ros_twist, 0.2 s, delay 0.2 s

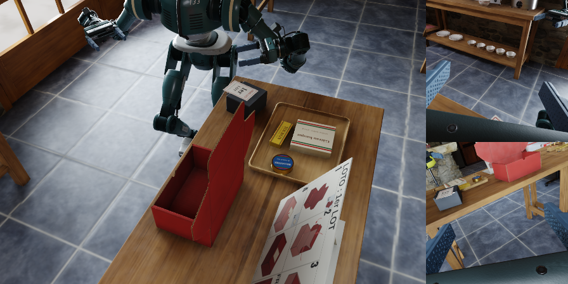R 328 -238 178, 54 83 -11, 84 -55 -1, 110. L 360 318 225, 35 -92 -18, -93 -32 -15, 110. Base. Camera 1433 597 925, -66 -24 -71, -31 95 -4

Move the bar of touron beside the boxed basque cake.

right_twist: {linear: {x: 0.000, y: 0.000, z: 0.000}, angular: {x: 0.00, y: 0.00, z: 0.00}}
right_gripper: {position: 0.110}
left_twist: {linear: {x: 0.000, y: 0.000, z: 0.000}, angular: {x: 0.00, y: 0.00, z: 0.00}}
left_gripper: {position: 0.110}
cmd_vel: {linear: {x: -0.102, y: 0.104}, angular: {z: -0.02}}
